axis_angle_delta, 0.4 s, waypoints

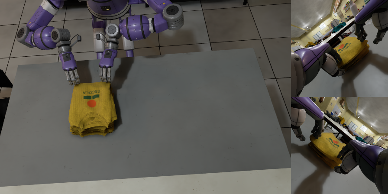R 534 -132 90, 33 8 -94, 91 23 34, 32, tips 15 23 125, 21 70 126, 4 70 125, -13 71 122. L 534 12 90, 33 -9 -94, -91 25 -34, 31, tips 15 -24 125, 21 -70 126, 4 -70 126, -13 -71 122. Base. Camera 1464 228 1237, -57 -2 -82, 5 100 -6

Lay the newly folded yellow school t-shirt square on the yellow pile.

right position: -1.0 -1.0 4.0; rotation: -0.19 0.93 -0.33 8.5; gripper: 4.5; thumb: 0.0 -0.5 0.0; index: 0.0 0.5 0.0; middle: 0.0 0.6 0.0; ring: 0.0 0.6 0.0
left position: -1.0 1.0 4.0; rotation: 0.24 0.97 0.01 8.3; gripper: 4.4; thumb: 0.0 0.5 0.0; index: 0.0 -0.5 0.0; middle: 0.0 -0.6 0.0; ring: 0.0 -0.6 0.0
base: 0.0 0.0 0.0
